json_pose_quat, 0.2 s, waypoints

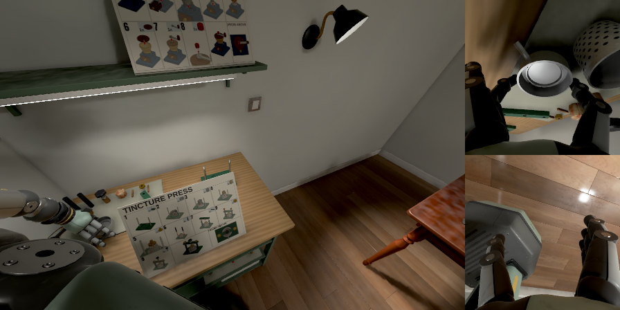R 66 -350 461, 9 -13 -99, -43 -90 8, 126, tips 0 -75 145, 23 74 147, 0 74 147, -23 74 147. L 223 698 890, 25 -7 -96, 29 96 1, 83, tips 0 55 145, 23 -96 134, 0 -46 147, -23 -96 135. Base. Head 20 41. Camera 130 32 1585, 71 26 -65, 35 -94 0
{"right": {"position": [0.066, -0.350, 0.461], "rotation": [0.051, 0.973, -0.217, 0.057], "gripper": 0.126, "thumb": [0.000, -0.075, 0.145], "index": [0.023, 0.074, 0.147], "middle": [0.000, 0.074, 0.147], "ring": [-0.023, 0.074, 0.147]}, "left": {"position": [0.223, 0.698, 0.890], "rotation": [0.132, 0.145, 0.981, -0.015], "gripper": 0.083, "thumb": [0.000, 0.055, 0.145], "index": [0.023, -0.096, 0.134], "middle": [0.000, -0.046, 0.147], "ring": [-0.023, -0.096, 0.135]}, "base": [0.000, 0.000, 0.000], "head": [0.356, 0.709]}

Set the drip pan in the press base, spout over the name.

{"left": {"position": [0.227, 0.697, 0.905], "rotation": [0.137, 0.153, 0.978, -0.019], "gripper": 0.068, "thumb": [0.000, 0.038, 0.145], "index": [0.023, -0.089, 0.139], "middle": [0.000, -0.024, 0.144], "ring": [-0.023, -0.090, 0.139]}}
